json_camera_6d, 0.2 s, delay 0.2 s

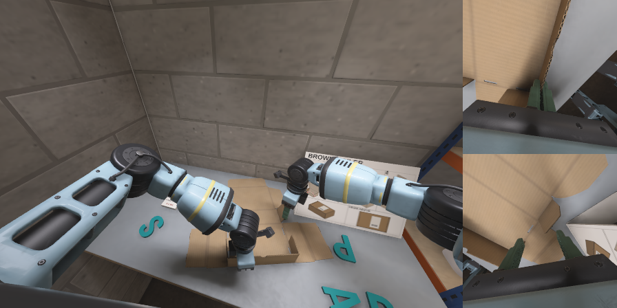R 237 230 636, 0 84 54, 64 -42 65, 65. L 38 364 531, 1 81 58, 8 58 -81, 3. Base. Camera 660, 0 -81 -58
{"right": {"position": [0.237, 0.230, 0.636], "rotation": [-0.772, -0.345, 0.533, 0.635, -0.416, 0.651], "gripper": 0.065}, "left": {"position": [0.038, 0.364, 0.531], "rotation": [0.997, -0.055, 0.063, 0.083, 0.580, -0.810], "gripper": 0.003}, "base": [0.000, 0.000, 0.000]}

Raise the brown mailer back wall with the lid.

{"right": {"position": [0.239, 0.221, 0.652], "rotation": [-0.540, -0.437, 0.719, 0.842, -0.282, 0.461], "gripper": 0.054}, "left": {"position": [0.036, 0.373, 0.538], "rotation": [0.994, -0.065, 0.084, 0.106, 0.575, -0.811], "gripper": 0.000}, "base": [0.000, 0.000, 0.000]}
